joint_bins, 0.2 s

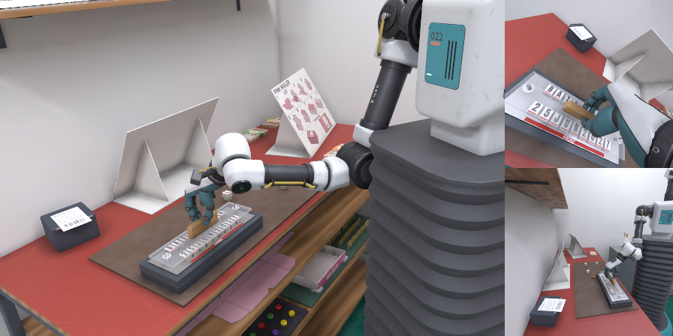R joints 14 0 90 -30 -81 56, 489 -312 99, 3 1 -100, 55 -83 1, 10, tips 14 34 124, 24 59 125, 5 60 124, -10 43 56, -22 42 51. Torso joints 444. Base. Camera 641 618 637, -28 -87 -40, -94 33 -7

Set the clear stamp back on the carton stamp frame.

127 128 129 128 128 128 0 128 128 128 128 128 128 128 128 128 128 128 128 128 128 128 128 128 128 128
